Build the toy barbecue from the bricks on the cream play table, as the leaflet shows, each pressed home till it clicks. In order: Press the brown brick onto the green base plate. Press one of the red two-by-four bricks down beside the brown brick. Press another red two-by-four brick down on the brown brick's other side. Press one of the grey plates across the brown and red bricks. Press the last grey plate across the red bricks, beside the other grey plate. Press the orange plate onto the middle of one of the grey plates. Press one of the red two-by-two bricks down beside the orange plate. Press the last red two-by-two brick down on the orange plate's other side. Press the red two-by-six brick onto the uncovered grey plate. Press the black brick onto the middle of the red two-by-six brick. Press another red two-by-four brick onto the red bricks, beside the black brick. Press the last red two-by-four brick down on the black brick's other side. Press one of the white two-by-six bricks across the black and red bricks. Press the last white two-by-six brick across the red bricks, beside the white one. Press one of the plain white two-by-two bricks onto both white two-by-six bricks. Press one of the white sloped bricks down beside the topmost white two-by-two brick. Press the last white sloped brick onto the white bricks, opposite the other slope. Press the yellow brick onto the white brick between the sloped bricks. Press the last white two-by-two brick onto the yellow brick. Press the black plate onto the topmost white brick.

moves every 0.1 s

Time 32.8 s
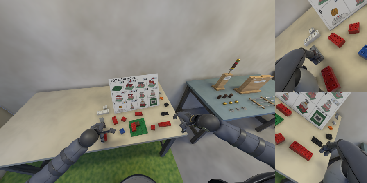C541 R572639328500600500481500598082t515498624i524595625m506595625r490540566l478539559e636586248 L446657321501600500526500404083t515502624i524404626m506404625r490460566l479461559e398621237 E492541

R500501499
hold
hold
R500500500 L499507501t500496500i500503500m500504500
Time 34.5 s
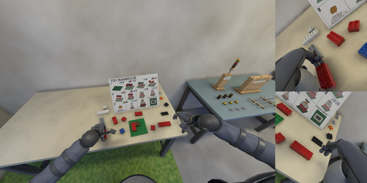C541 R572640328500600500481500598082t515498624i524595625m506595625r490540566l478539559e636586248 L447658321500600500526500404059t515490624i524416625m506416625r490460565l479461558e399621237 E492541

L524457507t502468494i499515498m500516496r500500497l501500497e514504531
L540465512500501500500t502467493i499518498m500518496r500500497l501500497
L551478516r500500497
L556489518499501500500r500500497l500500498
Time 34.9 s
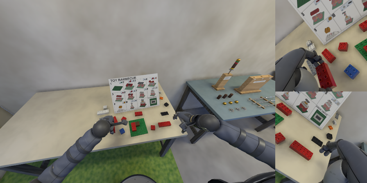C541 R572640328500600500481500598082t515498624i524595625m506595625r490540566l478539559e636586248 L465644327500600500525500403058t515489624i524417625m507417625r490460561l479461555e411625252 E492541

L558496518500502500500i498517498r500500497l500500498
L558502517500502500500e546503531
L558505517500502500500r500499498l500499498e545499527
L557509517501502500500e545498522
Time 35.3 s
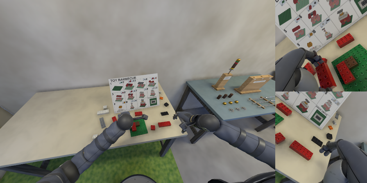C541 R572640328500600500481500598082t515498624i524595625m506595625r490540566l478539559e636586248 L491646334499600499523500403058t515489624i524417625m507417625r491460558l479460552e432627266 E492541

L555512516501502500500e543497517
L548514514r499499499l500499499e538496513
L539515512500501499500e527492513
L527515508e513491513
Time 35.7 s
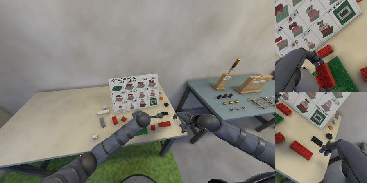C541 R572640328500600500481500598082t515498624i524595625m506595625r490540566l478539559e635586248 L511652340499600499521500402058t515489624i524417625m507417625r490459557l478459551e449624273 E492541

L516513505r500499499l500499499e503492512
L507509503e498494509
L503505501e496496505
L500503500t503467493r500498499e497498502
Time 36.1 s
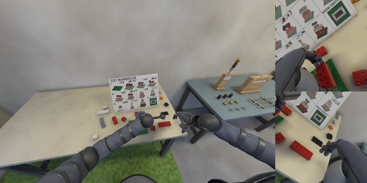C541 R572639328500600500481500598082t515498624i524595625m506595625r490540566l478539559e636586248 L514655341500600500521500402058t515489624i524417625m507417625r490458556l478458551e450621277 E492541

hold
hold
hold
L498503499500500501500e498498502
L497507498499501503500e496497505
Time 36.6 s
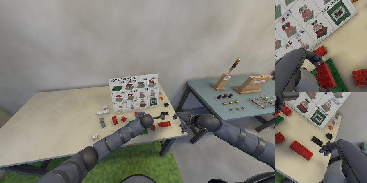C541 R572640328500600500481500598082t515498624i524595625m506595625r490540566l478539559e636586248 L514656341499600500521500402058t516489624i524417625m507417625r490457556l478458550e449621278 E492541

L498508499e496497505
L499508500500500501500e497497504
L499509500e497499501
L499509499
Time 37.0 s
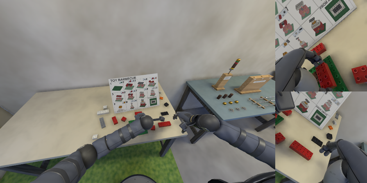C541 R572639328500600500481500598082t515498624i524595625m506595625r490540566l478539559e636586248 L513660341497600499520500402058t516489624i524417625m507417625r490457556l478458550e447620279 E492541

L499507499
L499505500
L499506500
L499508499
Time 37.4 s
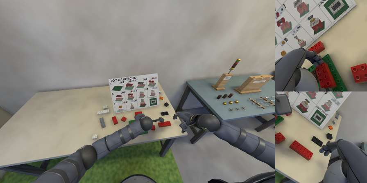C541 R572639328500600500481500598082t515498624i524595625m506595625r490540566l478539559e636586248 L513662341497600499520500402058t516489624i524417625m507417625r490457556l478458550e447620279 E492541

L498511499
L498513499
L498515499
L498514499
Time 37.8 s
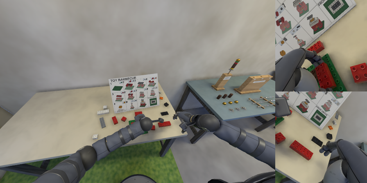C541 R572639328500600500481500598082t515498624i524595625m506595625r490540566l478539559e636586249 L513663342497600500520501402058t516490624i523417625m507417625r490457556l478458550e447621279 E492541

hold
hold
L498507499499500499500t501474496i499512499m499513498
L499501500500500497500t500491500i500504500m500504500
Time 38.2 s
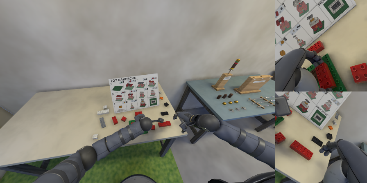C541 R572639328500600500481500598082t515498624i524595625m506595625r490540566l478539559e636586249 L513663341498600500520500402058t516490624i524417625m506417625r490457556l478458550e447621278 E492541

L500501500t500501500i500499500m500499500
L500501500t500502500i500498500m500498500
Lt500502500i500497500m500497500
L500498500t500503500i500496500m500496500
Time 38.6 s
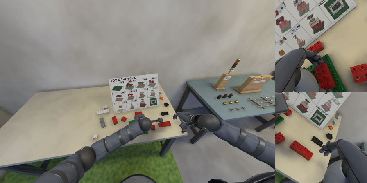C541 R572639328500600500481500598082t515498624i524595625m506595625r490540566l478539559e636586248 L513663341500600500520500402063t515493624i524415625m506415625r490457556l478458550e446621278 E492541

L500491500t500511500i500489500m500489500r500502504l500502504
L499484500t500509500i500491500m500491500r500501503l500501503
L499482500i500495500r500502507l501502505
L500485500t500501500r500501504l500501502
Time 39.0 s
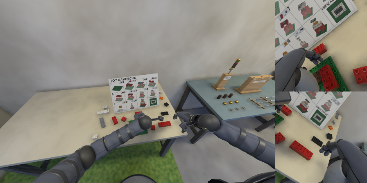C541 R572639328500600500481500598082t515498624i524595625m506595625r490540566l478539559e636586248 L512658341500600500520500402082t515502624i524405625m506405625r490458560l478460554e446620278 E492541

L501492500r500500504e499496505
L500497500t500499500r500500502l500500502
Lr500500502
Lr500500502
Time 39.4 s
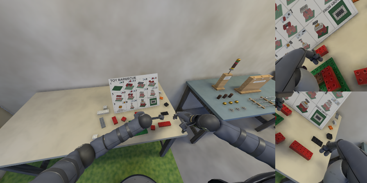C541 R572639328500600500481500598082t515498624i524595625m506595625r490540566l478539559e636586248 L513655341500600500520500402082t515501624i524405625m506405625r490459564l478460557e446619280 E492541

Lr500500501l501500501
Lt500501500i499498500m500506500l501500501
Lt499505500i496495500m499526492
Lt500508499i494492499m499546471r500501501l500500501
Lt500509499i493492499m500542455
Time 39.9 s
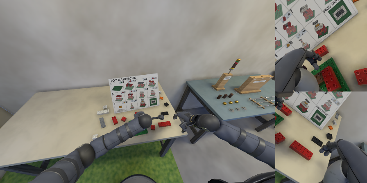C541 R572639328500600500481500598082t515498624i524595625m506595625r490540566l478539559e636586248 L512655341500600500520500402075t515506624i520399625m505434614r490459565l479461558e446619280 E492541

Lm501522461l500500501
Lm501506479
Lm500501493
hold
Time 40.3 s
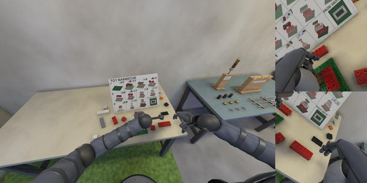C541 R572639328500600500481500598082t515498624i524595625m506595625r490540566l478539559e636586248 L513655341500600500520500402071t515512623i515396624m506457575r490460566l479461559e446619280 E492541

hold
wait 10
L494495500500502500500t500490501i500506501
L485490501500505500500t500484501i500512501
L469490503500510500500t500486498i500512500
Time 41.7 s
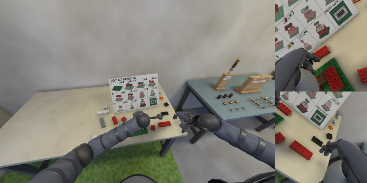C541 R572639328500600500481500598082t515498624i524595625m506595625r490540566l478539559e635586248 L509653341500600500516500401058t515503624i515403626m506457575r490460566l479461559e442619280 E492541

L456493505500516500500t500489493
L448496505500521500500t501488486i500509488
L447499505499525500500t501490485i501512482e435482489
L448500505499528500500t501489489i501510484e436476487
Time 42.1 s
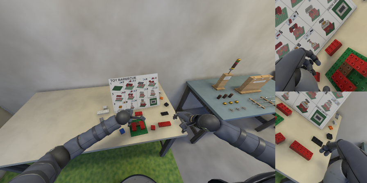C541 R572639328500600500481500598082t515498624i524595625m506595625r490540566l478539559e636586248 L489652343499600500486500401033t516486611i516419615m506457575r490460566l479461559e417615276 E492541

L448501505500529499500t501489495i501509493e441472485
L448503505500529499500t500493498i501510499
L448504505499529499500i501507500
L448506505499529499500i501505500
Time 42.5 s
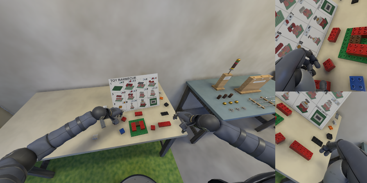C541 R572640328500600500481500598082t515498624i524595625m506595625r490540566l478539559e636586248 L466653346500600500445500417018t517477606i517431608m506457575r490460566l479461559e394602270 E492541

L447507506500527500500i500503500
L449508506500524499500t500499500
L453509505500521499500t501497500
L461510504500516500500t501500500
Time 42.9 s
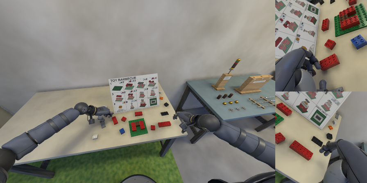C541 R572640328500600500481500598082t515498624i524595625m506595625r490540566l478539559e636586248 L444656348500600500418500442015t517475606i517433608m506457575r490460566l479461559e386594267 E492541

L471510503500511500500t500498500i500504499m500500499r500500499
L481510502500507500500t500498500i500501500m500499500r499500500
L488509501500505500500i500502499
L494506500i500499500
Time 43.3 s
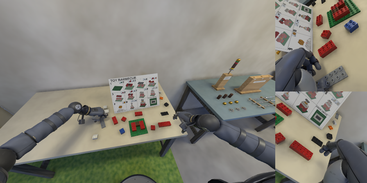C541 R572640328500600500481500598082t515498624i524595625m506595625r490540566l478539559e636586248 L434660349501600500412501453013t517473606i517435608m506456574r490460566l479461559e387595267 E492541

L498504500t500499500
Lr501500500
L500501500
hold
hold
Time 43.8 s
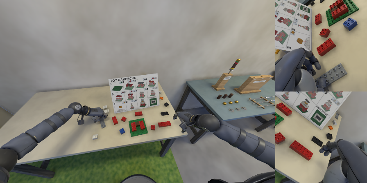C541 R572640328500600500481500598082t515498624i524595625m506595625r490540566l478539559e636586248 L434661349500600500412500453012t517472606i518434608m506456574r490460566l479461559e387595268 E492541

L500507499
L500514499
L500517499
L500516500500499501500
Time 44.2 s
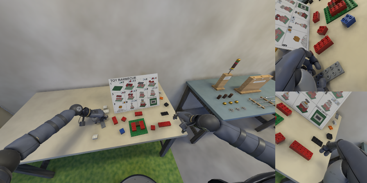C541 R572640328500600500481500598082t515498624i524595625m506595625r490540566l478539559e636586248 L433666349500600500412500453012t517472606i518434608m506456574r490460566l479461559e389597268 E492541

L500512500
L500507500
hold
hold
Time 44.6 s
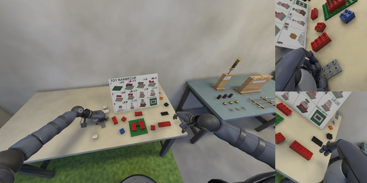C541 R572640328500600500481500598082t515498624i524595625m506595625r490540566l478539559e636586248 L434670349500600500412500453012t517472606i518434607m506456574r490460566l479461559e390599268 E492541

hold
Lt500496500i500503501
Lt500495500i500504500
Li500505500
